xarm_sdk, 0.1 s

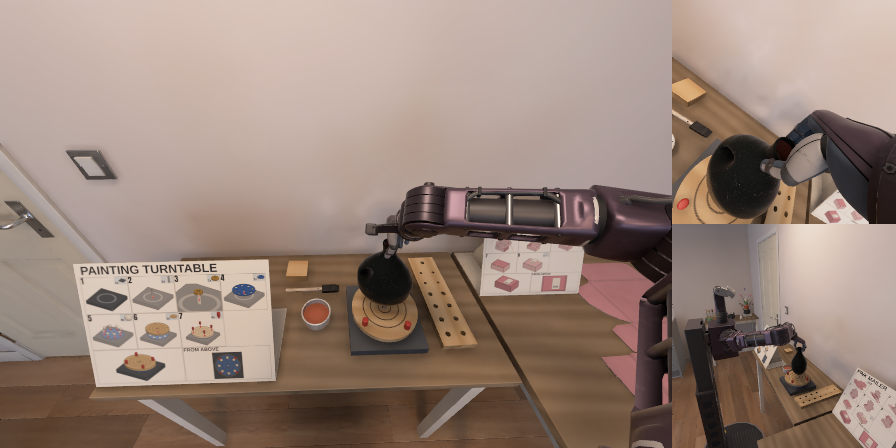R 515 -143 269, 1 0 -100, 100 -8 1, 24, tips 23 21 104, 12 60 105, 2 56 105, -11 51 102, -23 53 92. Base. Camera 138 -6 643, 78 -2 -62, -3 -100 0
arm.set_servo_cartesian([514.7, -143.3, 268.6, 179.6, -0.3, 85.5])
arm.set_gripper_position(252)
arm.move_thumb(23.2, 21.4, 104.1)
arm.move_index(11.8, 59.8, 105.4)
arm.move_middle(2.0, 56.0, 104.8)
arm.move_ring(-10.6, 51.2, 102.0)
arm.move_little(-23.1, 52.8, 91.9)
base.move(0.0, 0.0, 0.0)

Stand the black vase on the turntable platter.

arm.set_servo_cartesian([494.2, -150.8, 249.2, 179.9, -0.3, 85.6])
arm.set_gripper_position(94)
arm.move_thumb(16.8, 58.4, 86.1)
arm.move_index(16.4, 32.6, 95.7)
arm.move_middle(3.8, 45.3, 100.6)
arm.move_ring(-10.6, 51.2, 102.1)
arm.move_little(-23.0, 52.7, 91.9)
